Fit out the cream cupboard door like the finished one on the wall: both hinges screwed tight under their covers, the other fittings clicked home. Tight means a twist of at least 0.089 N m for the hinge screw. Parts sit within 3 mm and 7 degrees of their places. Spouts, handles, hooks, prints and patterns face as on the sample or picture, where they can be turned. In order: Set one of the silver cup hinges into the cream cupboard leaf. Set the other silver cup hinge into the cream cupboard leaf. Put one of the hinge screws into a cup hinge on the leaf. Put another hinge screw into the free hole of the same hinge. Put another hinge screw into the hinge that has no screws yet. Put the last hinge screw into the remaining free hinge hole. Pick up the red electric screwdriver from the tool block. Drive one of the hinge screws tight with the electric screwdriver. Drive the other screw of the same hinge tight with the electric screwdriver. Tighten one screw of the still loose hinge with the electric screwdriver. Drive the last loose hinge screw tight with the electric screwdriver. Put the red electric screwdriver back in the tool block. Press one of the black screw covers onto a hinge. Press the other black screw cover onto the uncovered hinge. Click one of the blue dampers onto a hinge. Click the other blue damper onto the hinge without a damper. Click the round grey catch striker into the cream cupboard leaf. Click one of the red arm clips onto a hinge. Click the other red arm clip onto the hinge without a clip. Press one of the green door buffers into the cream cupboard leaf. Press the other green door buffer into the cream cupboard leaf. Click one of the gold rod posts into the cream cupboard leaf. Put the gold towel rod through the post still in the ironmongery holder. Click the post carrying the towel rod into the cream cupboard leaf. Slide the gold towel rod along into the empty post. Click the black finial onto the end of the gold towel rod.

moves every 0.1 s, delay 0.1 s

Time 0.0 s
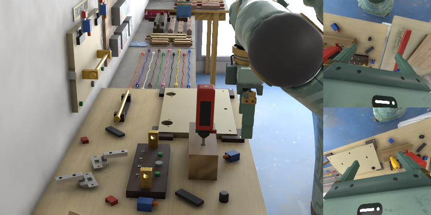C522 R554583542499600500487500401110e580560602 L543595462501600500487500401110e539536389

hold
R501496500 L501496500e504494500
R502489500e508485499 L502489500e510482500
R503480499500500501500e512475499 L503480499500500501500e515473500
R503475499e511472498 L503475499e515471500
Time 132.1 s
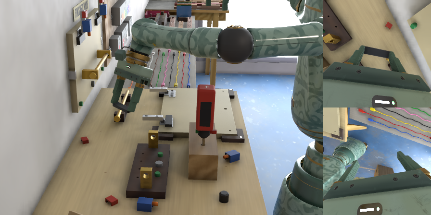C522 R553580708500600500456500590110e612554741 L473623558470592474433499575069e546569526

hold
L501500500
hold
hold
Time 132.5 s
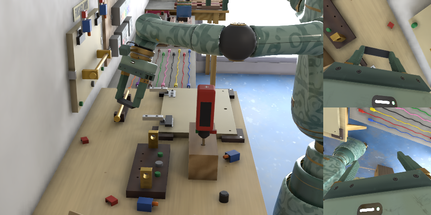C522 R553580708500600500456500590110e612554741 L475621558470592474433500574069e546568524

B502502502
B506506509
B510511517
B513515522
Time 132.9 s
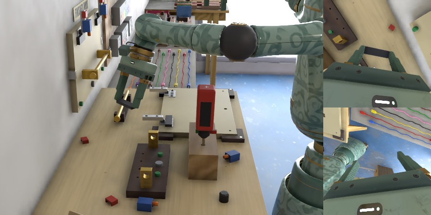C522 R550580705500600499454500589110e609554740 L475621554471592473432500573069e546568522

B514515522
B512512517
B507507509
hold
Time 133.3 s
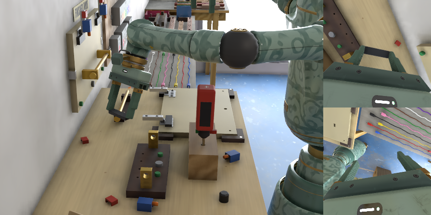C522 R538580693500600500449500586110e594554732 L471622538473592472428500569069e545568511

hold
hold
hold
L500500500
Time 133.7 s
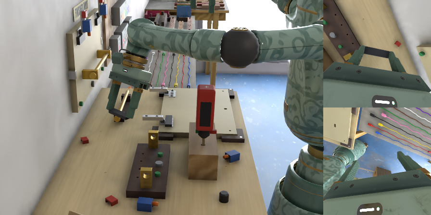C522 R538580693500600500449500586110e593554731 L472621538472592471428500569069e545568510

L502499503500501500500
L504500508500502500500
L509502520500505499500
L515503534501509499500
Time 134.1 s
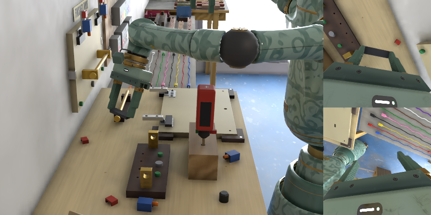C522 R538580693500600500449500586110e593554731 L473621541472592472429500571069e545568510

L520504547501512499500
L523505555501514498500
L524505559501515498500
L525505560501516499500
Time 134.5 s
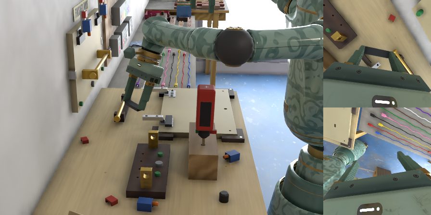C522 R538580693500600500449500586110e593554731 L480623559469593478442500581069e543568515

L525505560501516499500
L525505560501516499500
L525505559501516500500
L525505559501516501500
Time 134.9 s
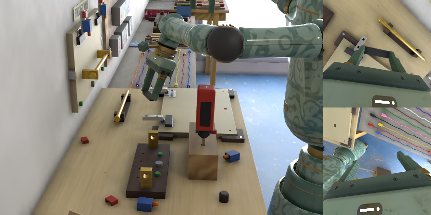C522 R538580693500600500449500586110e593554731 L492626588466593487466501594069e540570527

L525505560501516501500
L525505559500515501500
L524506557500515501500
L522506554500514502500e505499539
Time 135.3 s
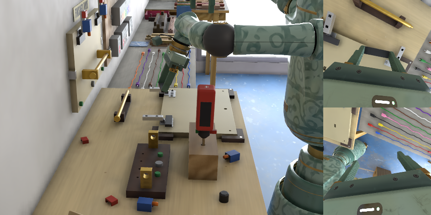C522 R538580693500600500449500586110e593554731 L503629615463593496489500599069e539571544

L518507542501511502500e505499532
L513507529501508501500
L506506515500505500500
L502503505
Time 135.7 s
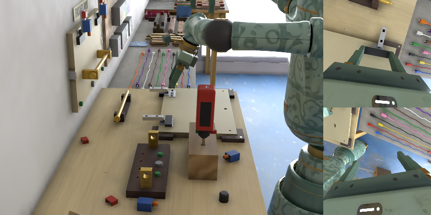C522 R538580693500600500449500586110e593553731 L510632631461592502504500600069e540572558

L501501501
hold
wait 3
L500502499500500501500
L500505500
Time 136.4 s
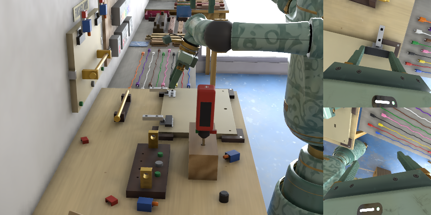C522 R538580693500600500449500586110e593553731 L510633632461592502505500600069e541573559

L501510501
L501514501
L500513500
L500511500501500500500
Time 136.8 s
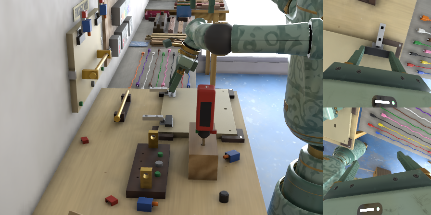C522 R538580693500600500449500586110e593553731 L510637632460592502505500600069e541575560

L501509500
L501508500
L501509500500501500500e500500501
L501511500e500499502
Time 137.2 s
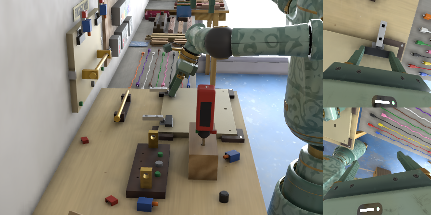C522 R538580693500600500449500586110e593553731 L510640632460591502505500600069e541577560

L501513500
L500513500
hold
hold
